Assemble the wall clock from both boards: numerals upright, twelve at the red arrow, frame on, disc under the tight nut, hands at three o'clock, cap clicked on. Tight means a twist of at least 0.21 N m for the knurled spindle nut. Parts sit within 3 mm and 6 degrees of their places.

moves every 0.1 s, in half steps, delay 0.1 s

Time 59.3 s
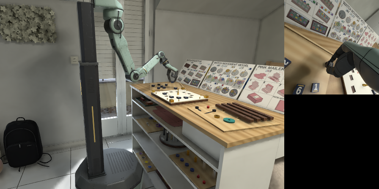C515 R568572645501600501600499491010t519536648i521576650m508554576r487551567e476557600

R458502389499472503500
R458500389499474503500
R461500391498474501500
R462502394498474501500
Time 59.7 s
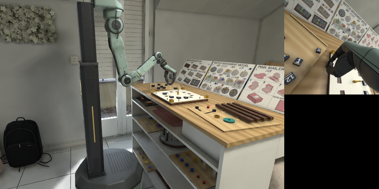C515 R560572621500600500599500512010t519536648i521576650m508554576r487551567e462561586

R462504401498474501500
R464510407500476500500
R468516412501478502500
R476520432499484503500
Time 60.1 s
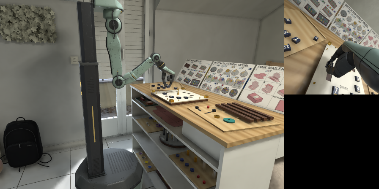C515 R552574600500600501595499531010t519536648i521576650m508554576r487551567e451562581

R485524459498490501500
R491522480
R498514494
R500508500
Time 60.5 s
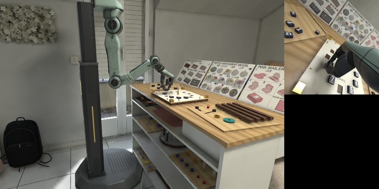C515 R549578594500600501594499535010t519536648i521576650m508554576r487551567e448562581

R500504500
R500502500
hold
hold
R499510503492502488500
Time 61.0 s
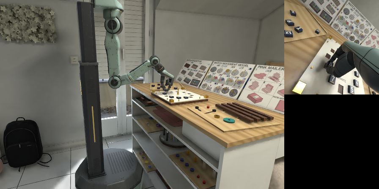C515 R549579594500600500594500535010t519536648i521576650m508554576r487551567e447562581

R495520506484502476500
R493516504488500481500
R496508501
R500506500503500501500
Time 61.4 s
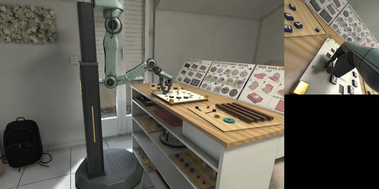C515 R549581594512599492593492535010t519536648i521576650m508554576r487551567e438562581

R500506500504500507500t501509498i501491498
R502504499506500513500t500503499i500497499
R504504499507500515500t500499500i500500499
R504504499506500511500i500500499
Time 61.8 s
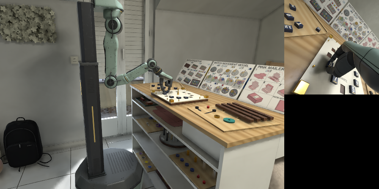C515 R549583594505600496594496535011t519535648i521577650m508554576r487551567e442562581

R503504497502500508500t500499500i500501500
Rt500499500
Rt500497500i499503500
Rt500493500i499508500m500500502r500499504
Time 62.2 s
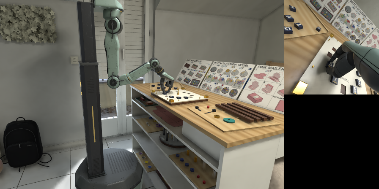C515 R550583594501600498594500535013t519534649i521578650m508554576r487551567e445562581

Ri498509500m500497505r500498506
Rt500496500i499509500m500499508r500499507
Rm500500507r500499507
R501492502t500501500m500501507r500499506
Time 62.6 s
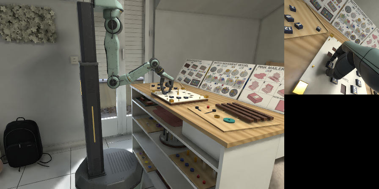C515 R549583594501600498594500534022t519527649i520586650m508552583r487550574e445562581

R501472502503502501500m499500506r500499505
R500460513
R500460532503506501500t501505499i501495499m500501500r500500499
R497470556503512501500t501500500i500499500m500501500r499500500
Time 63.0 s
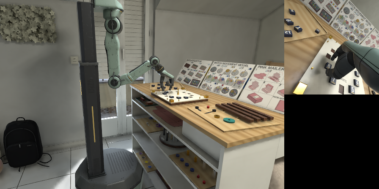C515 R549577596500600499594500533023t519528649i520588650m508552589r487549580e448562581

R495480577500516500500t500499500i500497500r500500501
R494486588500516500500t500501500i500500501m500500501r500500501
R493492590500518500500t500506499i500495499m500500498r500500498
R495498590500518500500t500499500i499500500m500500501r500500499
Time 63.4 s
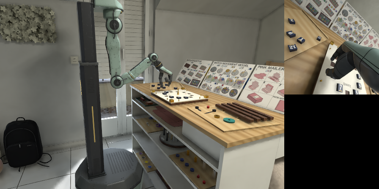C515 R548573613500600499598500521020t520530648i520586650m508553589r486549580e451562582

R494500592502518499500t500498500i499500500m500500501
R495500596502518499500t500501500i500497500m500499500
R493500603502520499500t500498500i500499500m500500501r500500501
R493500609502522499500t500501500i500498500m500501500
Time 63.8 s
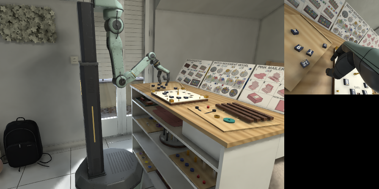C515 R547573634500600499600500507017t520531648i520584650m508552589r486549579e458562588

R493500616501522502500t500497501i500501501m500501501
R493500618501522502500
R493500618500522500500
R493500616502522499500
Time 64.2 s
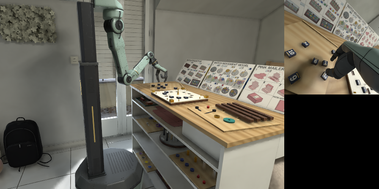C515 R545573659500600499599500489021t520528649i520585651m508553589r486549580e467558605

R493502616502522499500
R493508609502522499500
R494516599502518499500
R495524569501512502500
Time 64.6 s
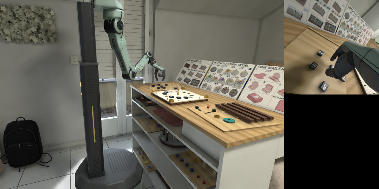C515 R544575684500600499596499472022t520528649i520585651m508553589r486549580e472550623

R497526537501506502500
R500518513502502499500
R501510502
R499506498
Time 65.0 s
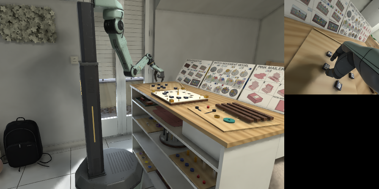C515 R543579692500600499595500467022t520528649i520585651m508553589r486549580e473548626

hold
R500502500
hold
hold
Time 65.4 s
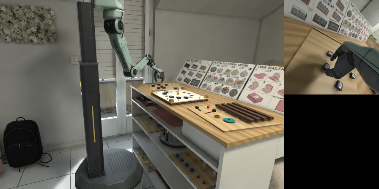C515 R543580692500600500595500468022t520528649i520585651m508553589r486549580e473548626

R500502500
R500514500500504500500
R500528500t500503500i500496500
R500528500500502500500t500506500i501493500
R500524500t500506500i501492500
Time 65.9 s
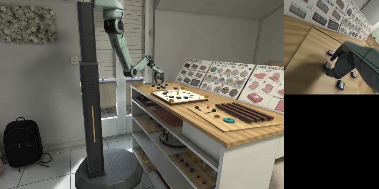C515 R543584692500600499594500466019t520530649i520583651m508553589r486549580e472549626

R500512500t500505500i501492500
R500504500t500505500
R500502500t500501499i500497499
Rt500505498i501493497m500500499r500500499
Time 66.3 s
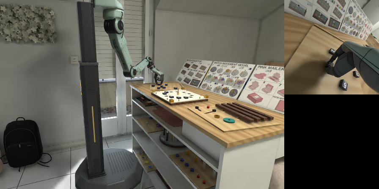C515 R543586692500600500594500466011t520534649i521576651m508553589r486549580e472549625

Rt501509497i502489496m500499496r500500496
Rt501512497i502488497
R500496500t501513497i501488497m500500496r500500496
R499476498m500500496r500500497
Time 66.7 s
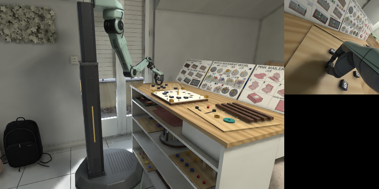C515 R543586692500600500594500466009t520535648i521575650m508552586r486549576e472549625

R502456493m500500496r500500497
R510448472500494500500m500500496r500501497
R520450445500488500500
R530460415501480502500m500500496r500501497
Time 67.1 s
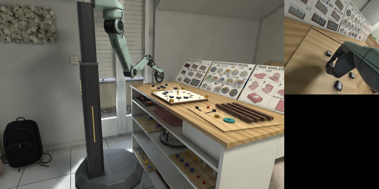C515 R544577688500600500595500469010t519535648i521575650m508553581r486549572e473550622

R537472392501476502500
R540486382500474500500m500501497r500501497
R542496382500472500500
R541500380498472501500
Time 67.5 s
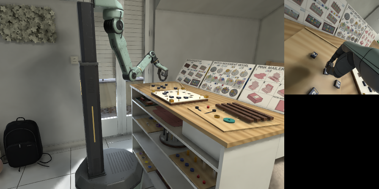C515 R553572664499600501599501487010t519535648i521575650m508553577r486550569e471557605

R540500382499474498500m500501499r500501499
R539502385499474498500
R538502389499476498500
R537500392500476500500
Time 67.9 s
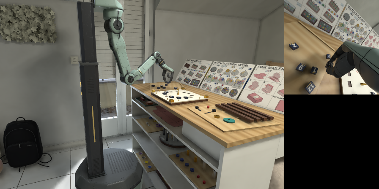C515 R562572639500600500600500508010t519535648i521575650m508554576r486551567e469560592

R538500394498476501500
R538506394497476499500
R537512392499476498500
R530520411499482498500
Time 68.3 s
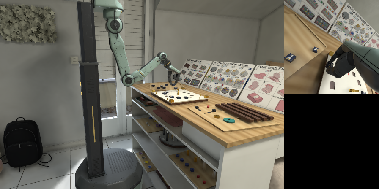C515 R570573615500600500596500527010t519535648i521575650m508554576r486552567e471560585

R521526441499488498500
R510524472498494501500
R503514491
R500508500
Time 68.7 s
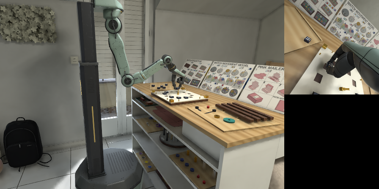C515 R574578604500600500594500535010t519535648i521575650m508554576r486552567e471560583

hold
hold
R501502502499500496500
R499512504491500486500
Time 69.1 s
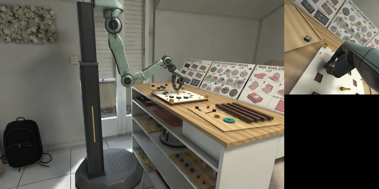C515 R574579604500600500594500534010t519535648i521575650m508554576r486552567e470560583

R495520506486500477500
R495516504490500482500
R497510503
R500506500501500504500
